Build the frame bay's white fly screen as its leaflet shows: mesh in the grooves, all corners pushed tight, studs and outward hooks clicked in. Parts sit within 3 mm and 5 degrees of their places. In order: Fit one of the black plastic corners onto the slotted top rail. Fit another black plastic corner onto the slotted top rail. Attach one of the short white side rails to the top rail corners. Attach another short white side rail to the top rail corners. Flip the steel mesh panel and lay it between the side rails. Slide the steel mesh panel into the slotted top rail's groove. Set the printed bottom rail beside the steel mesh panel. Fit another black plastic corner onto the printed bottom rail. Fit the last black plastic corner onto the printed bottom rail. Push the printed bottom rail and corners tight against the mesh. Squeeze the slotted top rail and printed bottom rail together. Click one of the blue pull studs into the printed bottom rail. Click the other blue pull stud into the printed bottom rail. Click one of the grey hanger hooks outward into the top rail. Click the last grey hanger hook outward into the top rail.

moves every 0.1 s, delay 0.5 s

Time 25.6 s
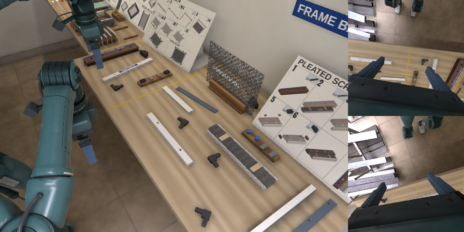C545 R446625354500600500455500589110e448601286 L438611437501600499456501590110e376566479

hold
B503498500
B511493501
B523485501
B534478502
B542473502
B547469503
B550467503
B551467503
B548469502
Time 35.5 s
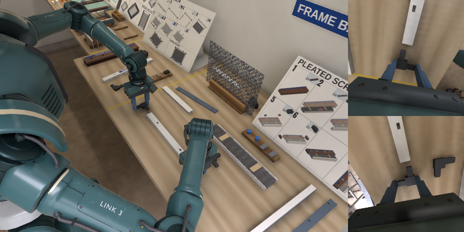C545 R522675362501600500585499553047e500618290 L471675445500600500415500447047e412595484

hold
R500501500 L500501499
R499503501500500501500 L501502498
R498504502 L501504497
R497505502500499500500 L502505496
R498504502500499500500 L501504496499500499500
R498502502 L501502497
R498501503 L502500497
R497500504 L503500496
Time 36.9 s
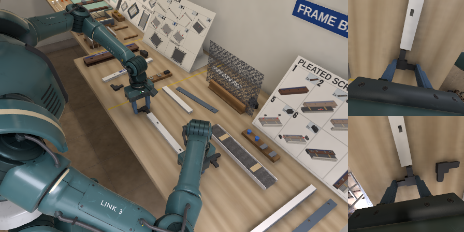C545 R521677364500600500584500554047e500619292 L472677442501600499415500447047e414596483

R495500508 L506499492
R496500506 L504500494
R497500503 L502500497
R498500502
hold
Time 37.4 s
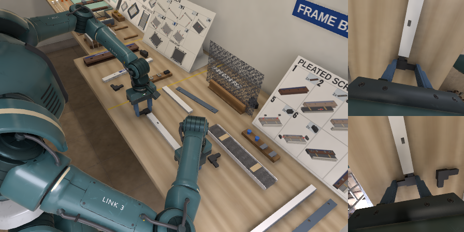C545 R518677368500600500584500554047e501620294 L474677439501600499415500447047e418596482

hold
R499498502 L502498498
R499496503 L501496498
R499495505 L501494501
R498495509 L501495506
R499497518 L502497515
R499499527 L502499524
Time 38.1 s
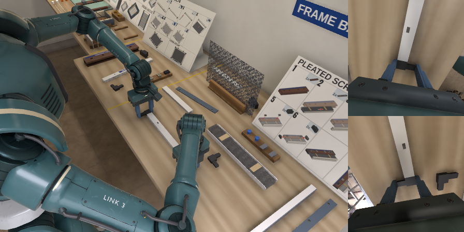C545 R517677370500600499584500554047e501620296 L476677437500600500416500446047e420597480

R499499533 L501499530
R499499536501500500500 L501499533
R499499536 L501499533
R499499536 L501500533500501500500
R499499537 L501500534
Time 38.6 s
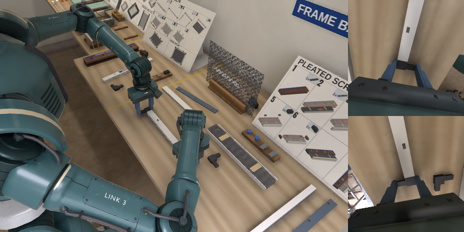C545 R517676373500600499584500554047e502620300 L476675440500600500416500446047e418595481

R499499537 L501500534
R499499535 L501500531
R499500531 L501500528
R499501522 L501501520
R499502514 L501502511
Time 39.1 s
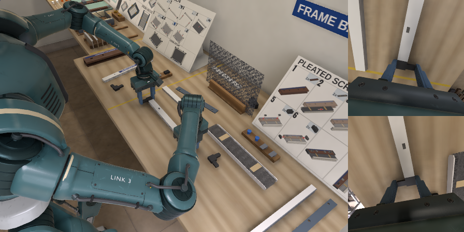C545 R518676392500600499584501554047e502620321 L477675460500600500415500447047e411594485

R499503507 L501503504
R499503504 L501504500
R499502502
hold
hold
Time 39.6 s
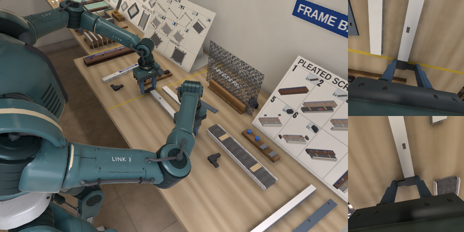C545 R518676407500600499584501554047e500618334 L477676474500600500415500447047e408594486

R499500502501500500514 L501500499499501500514
R499500502501500500511 L501500499499501500511
hold
hold
R500498500 L500499500
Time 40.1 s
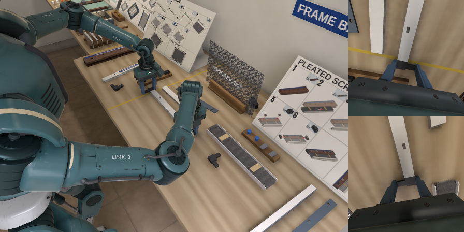C545 R518677407500600500584500554047e500619335 L477677475500600500415500447047e408595486

R500492500 L500492500
R500483500e502497499 L500483500
R500469500e504493499 L500470500
R500460500 L500461500
R500465500 L500465500
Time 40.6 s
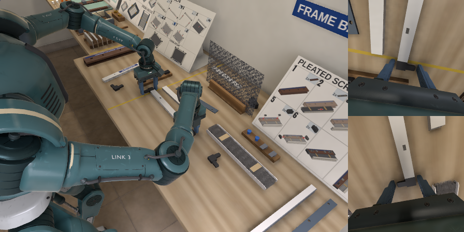C545 R518677408500600500584500554058e500619335 L478677474500600499415500447058e408595486

R500477500 L499477501e497487502
R500489500 L500489500
hold
hold
hold
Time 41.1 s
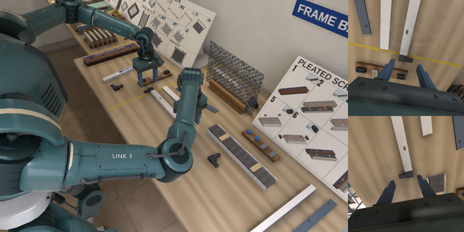C545 R518661408500600501584499554058e502614334 L477662475501600499415500447058e406588488

hold
B499502496
B499504488
B498507479
B498510471
B497512463
B497515456
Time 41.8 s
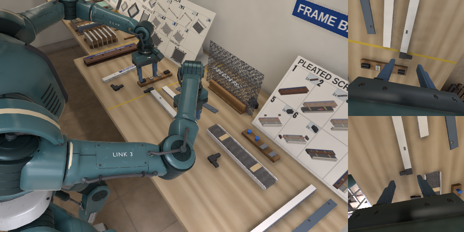C545 R518659408500600500584500554058e503613335 L477659475500600499415500448058e406586488

B496517449
B496519442
B496521436
B496523431
R500500500 B495525426
